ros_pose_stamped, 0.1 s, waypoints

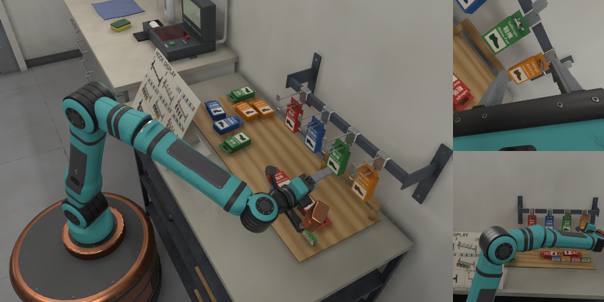R 495 -732 247, 99 -14 -5, 0 -30 95, 72. Base. Camera -208 -1056 1031, 51 51 -69, 72 -69 3
pose: {position: {x: 0.4947, y: -0.7322, z: 0.2474}, orientation: {x: 0.612, y: 0.386, z: 0.525, w: 0.447}}
gripper: {position: 0.0721}
base: {forward: 0.0000, left: 0.0000, turn_left: 0.000}

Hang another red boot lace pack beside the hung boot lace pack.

pose: {position: {x: 0.4980, y: -0.6902, z: 0.2348}, orientation: {x: 0.472, y: 0.650, z: 0.341, w: 0.488}}
base: {forward: 0.0006, left: -0.0010, turn_left: 0.000}
